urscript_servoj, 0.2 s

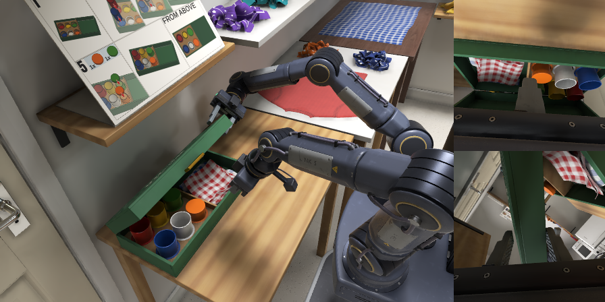R joints -14 57 -25 57 80 95 -156, 596 16 178, -13 98 -15, -71 -20 -67, 49. L joints -30 -6 -16 120 -39 43 31, 426 217 160, 54 -1 -84, 3 100 0, 0. Torso joints 331. Base. Camera 93 744 802, 42 -65 -64, -87 -49 -8
servoj([-0.2465, 0.9965, -0.4445, 1.0021, 1.3987, 1.6534, -2.7194]) # right
rq_move(142) # right
servoj([-0.5315, -0.1083, -0.2780, 2.0954, -0.6845, 0.7432, 0.5347]) # left
rq_move(255) # left
set_torso([0.331])
set_base([0.000, 0.000, 0.0000])

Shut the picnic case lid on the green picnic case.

servoj([-0.2582, 0.9857, -0.4542, 1.0219, 1.3717, 1.6510, -2.7705]) # right
rq_move(143) # right
